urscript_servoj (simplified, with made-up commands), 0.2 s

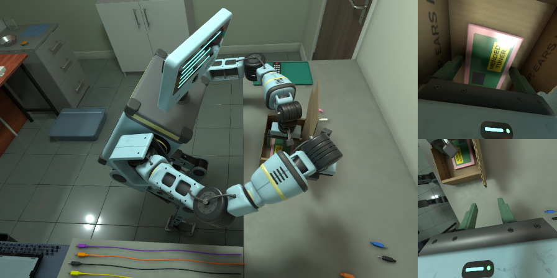R joints 140 34 -74 64 -73 102 -49, 631 -222 194, 3 35 -94, 100 -7 0, 45. L joints 134 10 -93 77 -83 90 -27, 569 9 19, 0 1 -100, -100 8 0, 105. Torso joints 248. Base. Camera 478 -726 927, -19 62 -76, 98 19 -9
right: servoj([2.4356, 0.5971, -1.2967, 1.1239, -1.2737, 1.7860, -0.8526])
right: rq_move(150)
left: servoj([2.3319, 0.1721, -1.6188, 1.3459, -1.4489, 1.5764, -0.4756])
left: rq_move(11)
set_torso([0.248])
set_base([0.000, 0.000, 0.0000])

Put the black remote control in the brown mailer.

left: servoj([2.3338, 0.1715, -1.6184, 1.3455, -1.4486, 1.5783, -0.4751])
